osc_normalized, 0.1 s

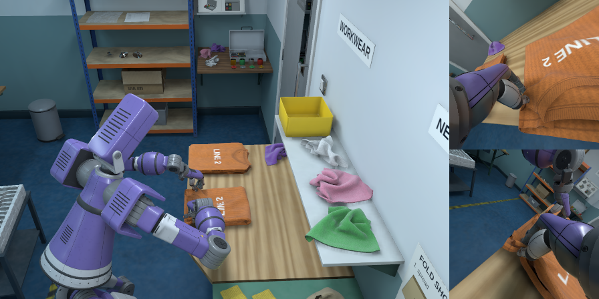R 420 -75 821, 5 11 -99, 40 91 12, 1, tips 16 34 125, 22 50 125, 8 50 125, -13 48 122. L 580 69 822, 2 0 -100, -95 32 -2, 0, tips 16 -43 123, 18 -60 124, 3 -55 127, -13 -52 122. Base. Camera -472 -1124 2141, 60 57 -56, 69 -72 1

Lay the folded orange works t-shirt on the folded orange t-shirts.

[0.005, -0.005, 0.053, 0.010, -0.005, 0.006, 1.00, 0.000, 0.000, 0.000, 0.000, 0.000, 0.000, 0.000, 0.000, 0.000, 0.000, 0.000, 0.000, 0.005, -0.008, 0.051, -0.004, -0.010, -0.001, 1.00, 0.000, 0.000, 0.000, 0.000, 0.000, 0.000, 0.000, 0.000, 0.000, 0.000, 0.000, 0.000, 0.000, 0.000, 0.000]
